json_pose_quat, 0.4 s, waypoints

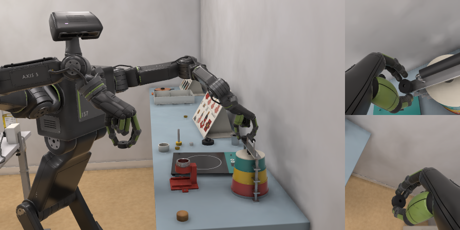R 489 -300 350, 1 -1 -100, 94 35 1, 21, tips 16 28 124, 25 63 126, 7 64 126, -11 43 56, -22 42 51. L 594 322 196, 0 0 -100, -70 -71 0, 34, tips 15 -22 124, 24 -71 125, 6 -71 125, -10 -40 66, -21 -39 59. Base. Camera 1086 -1016 664, -51 82 -26, 85 52 -3
{"right": {"position": [0.489, -0.300, 0.350], "rotation": [0.007, 0.569, 0.822, 0.001], "gripper": 0.021, "thumb": [0.016, 0.028, 0.124], "index": [0.025, 0.063, 0.126], "middle": [0.007, 0.064, 0.126], "ring": [-0.011, 0.043, 0.056], "little": [-0.022, 0.042, 0.051]}, "left": {"position": [0.594, 0.322, 0.196], "rotation": [0.000, -0.925, 0.379, 0.002], "gripper": 0.034, "thumb": [0.015, -0.022, 0.124], "index": [0.024, -0.071, 0.125], "middle": [0.006, -0.071, 0.125], "ring": [-0.010, -0.040, 0.066], "little": [-0.021, -0.039, 0.059]}, "base": [0.000, 0.000, 0.000]}

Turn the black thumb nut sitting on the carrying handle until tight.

{"right": {"position": [0.489, -0.301, 0.350], "rotation": [0.007, 0.569, 0.822, 0.002], "gripper": 0.007, "thumb": [0.018, 0.047, 0.118], "index": [0.023, 0.053, 0.123], "middle": [0.006, 0.056, 0.123], "ring": [-0.010, 0.042, 0.056], "little": [-0.022, 0.041, 0.051]}, "left": {"rotation": [0.005, -0.994, 0.105, 0.004], "index": [0.023, -0.070, 0.126], "middle": [0.006, -0.072, 0.125], "little": [-0.021, -0.039, 0.060]}}
